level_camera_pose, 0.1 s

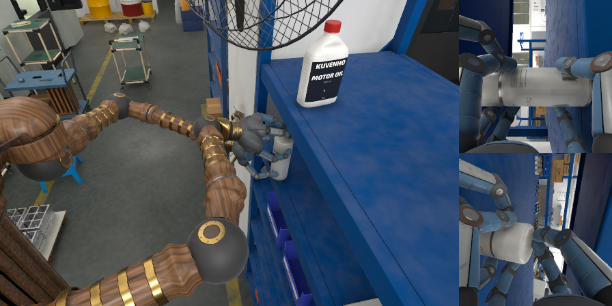R 186 563 739, 92 30 27, 40 -66 -64, 40, tips 0 -54 178, 9 -2 179, -3 6 177, -53 5 178. L 172 667 740, 89 -1 -45, -32 71 -63, 91, tips 0 56 178, 54 2 178, -2 -54 178, -55 -1 178. Camera 746, -1 65 76, 100 1 0
R546641435592530527540434436040t500500500i500500500m500500500r500500500 L543667435589499455468571437091t500500500i500500500m500500500r500500500

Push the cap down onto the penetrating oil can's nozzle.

R547643435591531527541434437026t500503499i492502495m504495498r504490499 L543667435589500454468571437076t500491498i488490497m512512497r513511496
